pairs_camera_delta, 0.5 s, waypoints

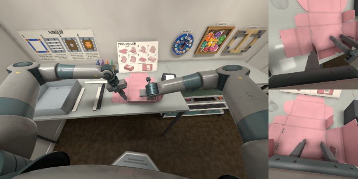R 103 52 753, 1 19 98, 100 1 -1, 66. L -71 64 693, 32 63 70, 95 -22 -24, 0. Base. Camera 1415, 0 -67 -75

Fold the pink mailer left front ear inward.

R: position x=+1 y=+6 z=+5 rotation rx=-0.8 ry=-0.1 rz=+0.0 | L: position x=+53 y=-4 z=+9 rotation rx=+0.1 ry=-0.9 rz=+0.7 | base forward=+0 left=+0 turn_left=+0.0
